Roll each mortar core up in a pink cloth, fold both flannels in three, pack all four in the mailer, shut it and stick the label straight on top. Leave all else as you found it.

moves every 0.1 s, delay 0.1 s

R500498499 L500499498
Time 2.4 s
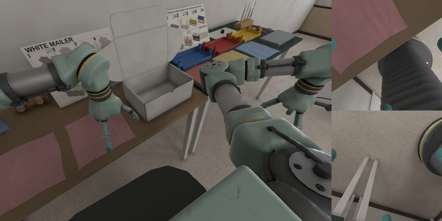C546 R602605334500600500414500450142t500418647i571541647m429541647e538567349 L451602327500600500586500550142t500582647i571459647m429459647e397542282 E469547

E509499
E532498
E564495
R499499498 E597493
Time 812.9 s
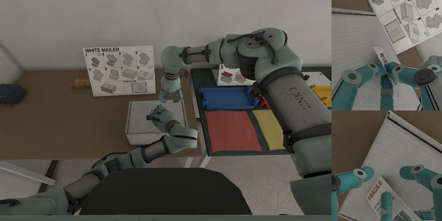C552 R503634373498600508505508400042t500471646i525514647m475514647e555547326 L489636352455542579497411546000t500508647i506496647m493496647e452629282 E500552

R476506502 L500507494
R479507501 L500507494
R482508500 L501507495
R484509498 L501506495
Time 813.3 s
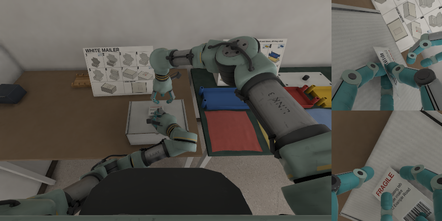C552 R495637375500600507505507400042t500471646i525514647m475514647e543551325 L489639350455543578497411546000t500508647i506496647m493496647e451630281 E500552

R486510497 L501507495
R486510497 L500507495
R489510497 L500506496
R492507497 L500504497
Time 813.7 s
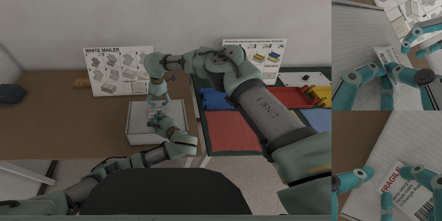C552 R489641374500600507505507400042t500471646i525514647m475514647e537556324 L489642349455542579497411546000t500508647i506496647m493496647e451630279 E500552

R496504497 L500502498
hold
R500499498
hold
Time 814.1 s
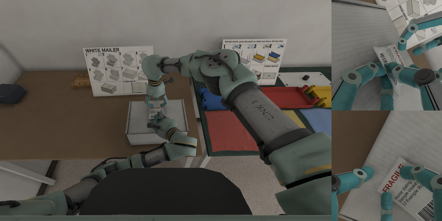C552 R488643374500600507505507400042t500471646i525514647m475514647e535558324 L489643349455543578497411546000t500508647i506496647m493496647e451631279 E500552

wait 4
L501499499
hold
hold
hold
R501500498
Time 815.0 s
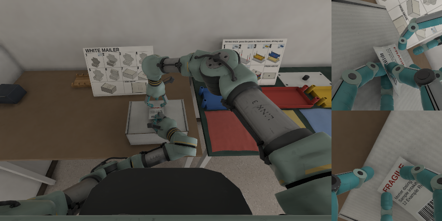C552 R488643374500600507505507400042t500471646i525514647m475514647e535558324 L489643349455543578497411546000t500508647i506496647m493496647e451631279 E500552

R500501498
R500503497
R499503497
R500503497
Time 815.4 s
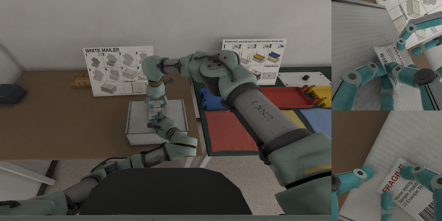C552 R488644374500600507505507400042t500471646i525514647m475514647e535559324 L489643349455543578497411546000t500508647i506496647m493496647e451631279 E500552

R500503497
R500503498
R500502498
R500501498
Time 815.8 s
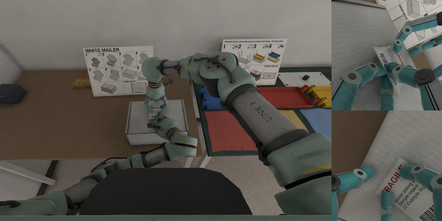C552 R487646374500600507505507400042t500471646i525514647m475514647e535560323 L489643349455543578497411546000t500508647i506496647m493496647e451631279 E500552

R501501498
R501501498
hold
hold
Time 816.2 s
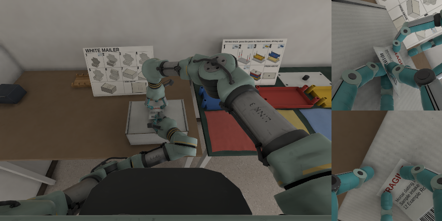C552 R487647373500600507505507400042t500471646i525514646m475514647e534561323 L489643349455543578497411546000t500508647i506496647m493496647e451631279 E500552

hold
hold
hold
hold
R500500498
hold
hold
Rm500501500
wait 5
Ri500500501 Lt500496498i499503499m501502499
Lt500501500i499500500m501500500
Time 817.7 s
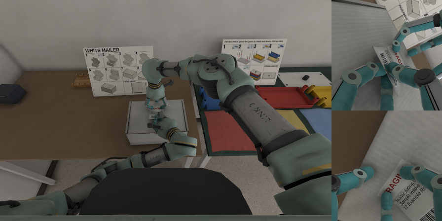C552 R487647374500600507505507400042t500471646i525514646m475514646e534561323 L489643349455543578497411546000t500508647i506496647m493496647e451631279 E500552

Lt500502500i501499500m499499500
Lt500503500i503499500m497499500
Lt500503500i504498500m496498500
Lt500507500i509495500m493496500
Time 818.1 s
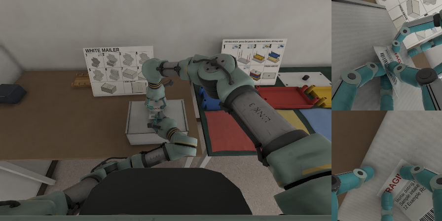C552 R487647374500600507505507400042t500471646i525514647m475515646e534561323 L489643349455543578497411546003t500511647i506495647m491495647e451631279 E500552

Lt500508500i513493500m490495500
Rm499500500 Li514494500m492496500
Lt500503499i511496500m496498500
R501500499 L500498498i508498500m500499500
